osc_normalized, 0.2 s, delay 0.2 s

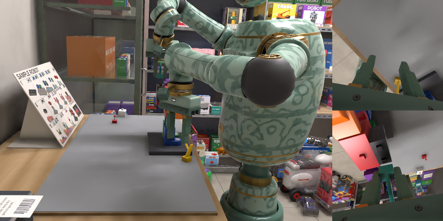R 382 -38 278, 2 -41 -91, 100 0 2, 24. L 341 250 142, 0 0 -100, 65 -76 -1, 44. Base. Camera 436 1020 416, -7 -97 -25, -100 6 5

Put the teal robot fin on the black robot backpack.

[0.001, -0.001, -0.009, 0.000, 0.000, 0.000, 1.00, 0.000, 0.000, 0.000, 0.000, 0.000, 0.000, 0.21, 0.000, 0.000, 0.000]
